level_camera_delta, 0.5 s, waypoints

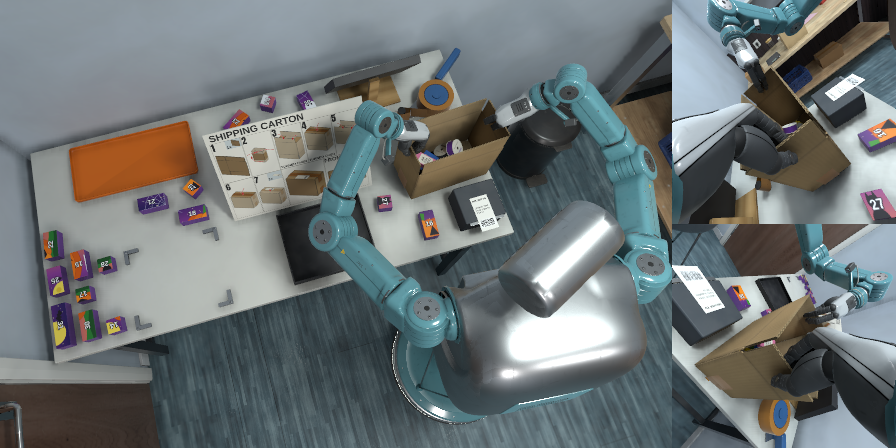R 415 1216 657, -11 95 28, -93 0 -37, 0, tips 16 40 124, 22 53 125, 4 54 125. L 185 1218 577, 3 100 -6, -93 0 -37, 0, tips 16 -38 124, 22 -51 125, 5 -51 125. Base. Camera 2226, -1 96 30, 100 1 0

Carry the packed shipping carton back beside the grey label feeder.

R500501500500500500505t500497500i501503500m500504500 L500501500500500500504t502503500i507497500m500498500 B500500500
